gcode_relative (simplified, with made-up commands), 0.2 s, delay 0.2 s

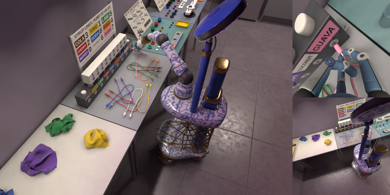R 669 -380 913, 68 -10 -73, -73 -22 -65, 18, tips 0 28 101, 10 7 146, -10 6 146. Base. Camera -143 1226 2169, 27 -62 -74, -92 -39 -1

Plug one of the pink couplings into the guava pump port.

G91 G1 X9.1 Y0.9 Z2.2 A0.0 B0.0 C0.0 S5.6
